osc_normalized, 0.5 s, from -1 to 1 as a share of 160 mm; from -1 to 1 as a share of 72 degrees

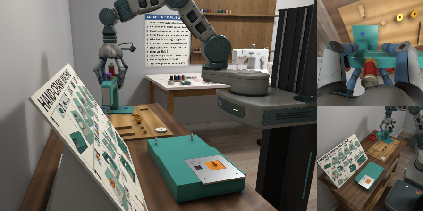R 568 -272 156, 0 0 -100, 86 50 0, 86, tips 0 -52 157, 52 0 158, 0 52 157, -53 0 157. Base. Camera 657 812 324, -26 -93 -26, -96 27 0

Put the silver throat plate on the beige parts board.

[-0.054, 0.013, 0.171, 0.000, 0.000, 0.000, -0.05, 0.000, 0.000, 0.000, 0.000, 0.000, 0.000, 0.000, 0.000, 0.000, 0.000, 0.000, 0.000, 0.000, 0.000, 0.000]
